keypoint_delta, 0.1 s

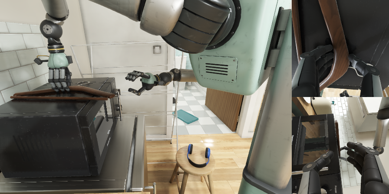R -77 213 695, -75 -10 -66, 7 -100 7, 35, tips 0 -27 145, 23 26 147, 0 25 147, -23 25 147. L -371 198 655, 0 100 -1, -3 1 100, 38, tips 0 31 145, 23 -29 147, 0 -25 147, -23 -27 146. Camera 1338, -1 38 93, 100 4 0

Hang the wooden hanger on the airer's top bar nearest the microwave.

R500500500500505500501496501t500500500i500500500m500500500r500500500 L537500507507500485499501515t500495499i500503499m500502500r500504499
